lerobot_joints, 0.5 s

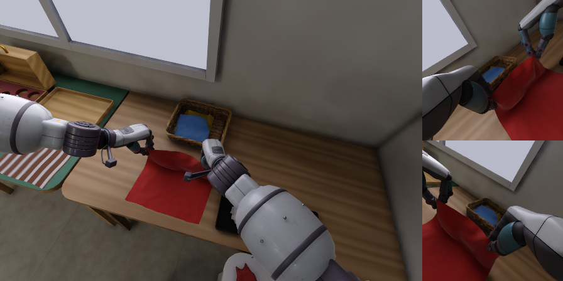R joints 114 44 -99 105 53 -39 53, 786 -42 115, 6 19 -98, 88 45 14, 0, tips 20 47 154, 30 63 155, 5 60 154. L joints 122 57 -113 118 33 -45 81, 732 175 101, 15 -13 -98, -97 18 -17, 0, tips 20 -51 154, 31 -63 155, 6 -61 154. Torso joints 409. Base. Camera 447 -191 777, 54 22 -81, 46 -89 7
{"right_j1.pos": 113.8, "right_j2.pos": 44.0, "right_j3.pos": -99.4, "right_j4.pos": 104.6, "right_j5.pos": 53.3, "right_j6.pos": -39.0, "right_j7.pos": 53.2, "right_grip.pos": 0, "right_thumb_x.pos": 20.4, "right_thumb_y.pos": 47.2, "right_thumb_z.pos": 154.4, "right_index_x.pos": 30.1, "right_index_y.pos": 63.4, "right_index_z.pos": 155.2, "right_middle_x.pos": 5.4, "right_middle_y.pos": 59.8, "right_middle_z.pos": 154.3, "left_j1.pos": 121.9, "left_j2.pos": 57.0, "left_j3.pos": -113.2, "left_j4.pos": 118.0, "left_j5.pos": 33.3, "left_j6.pos": -45.0, "left_j7.pos": 80.5, "left_grip.pos": 0, "left_thumb_x.pos": 20.0, "left_thumb_y.pos": -51.4, "left_thumb_z.pos": 153.7, "left_index_x.pos": 30.8, "left_index_y.pos": -62.9, "left_index_z.pos": 155.0, "left_middle_x.pos": 6.5, "left_middle_y.pos": -60.8, "left_middle_z.pos": 154.0, "t1.pos": 409.4, "forward.pos": 0.0, "left.pos": 0.0, "turn_left.pos": 0.0}

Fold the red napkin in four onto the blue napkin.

{"right_j1.pos": 108.8, "right_j2.pos": 48.8, "right_j3.pos": -96.3, "right_j4.pos": 114.0, "right_j5.pos": 35.9, "right_j6.pos": -40.8, "right_j7.pos": 63.8, "right_grip.pos": 0, "right_thumb_x.pos": 22.4, "right_thumb_y.pos": 59.2, "right_thumb_z.pos": 150.4, "right_index_x.pos": 29.5, "right_index_y.pos": 56.3, "right_index_z.pos": 152.7, "right_middle_x.pos": 6.0, "right_middle_y.pos": 58.0, "right_middle_z.pos": 153.2, "left_j1.pos": 117.3, "left_j2.pos": 59.9, "left_j3.pos": -111.1, "left_j4.pos": 125.0, "left_j5.pos": 18.8, "left_j6.pos": -50.5, "left_j7.pos": 86.2, "left_grip.pos": 0, "left_thumb_x.pos": 23.2, "left_thumb_y.pos": -68.1, "left_thumb_z.pos": 148.0, "left_index_x.pos": 29.3, "left_index_y.pos": -50.5, "left_index_z.pos": 150.5, "left_middle_x.pos": 6.7, "left_middle_y.pos": -57.8, "left_middle_z.pos": 152.6, "t1.pos": 408.5, "forward.pos": -0.1, "left.pos": -0.1, "turn_left.pos": 0.0}
